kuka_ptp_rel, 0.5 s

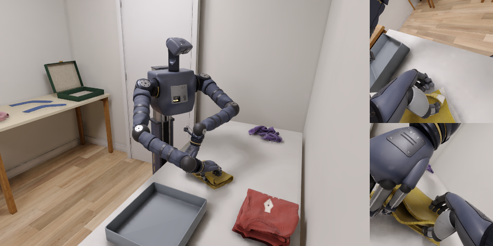R joints 56 28 -63 54 120 -71 -90, 580 -102 37, -4 36 -93, -10 93 36, 45, tips 15 17 125, 21 77 125, 4 77 125, -13 77 122, -28 79 109. L joints 71 1 -93 80 73 -64 -4, 443 -130 36, -3 29 -96, -10 95 30, 42, tips 15 -18 124, 21 -75 126, 4 -75 125, -12 -76 121, -28 -78 109. Torso joints 706. Base. Camera 1372 -812 742, -77 53 -36, 56 83 2

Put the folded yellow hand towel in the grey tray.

R: PTP_REL {A1 3.84, A2 3.69, A3 -4.10, A4 3.86, A5 -3.07, A6 0.06, A7 4.54}
R: GRIP(51.7)
R: SET_thumb({thumb_x 0.0, thumb_y -1.3, thumb_z 0.0})
R: SET_index({index_x 0.0, index_y 2.1, index_z 0.0})
R: SET_middle({middle_x 0.0, middle_y 1.1, middle_z 0.0})
R: SET_ring({ring_x 0.0, ring_y 1.4, ring_z 0.0})
R: SET_little({little_x 0.0, little_y 1.1, little_z 0.0})
L: PTP_REL {A1 -0.58, A2 -0.70, A3 2.09, A4 -0.20, A5 -0.58, A6 2.91, A7 -0.27}
L: GRIP(47.2)
SET_torso({t1 1.6})
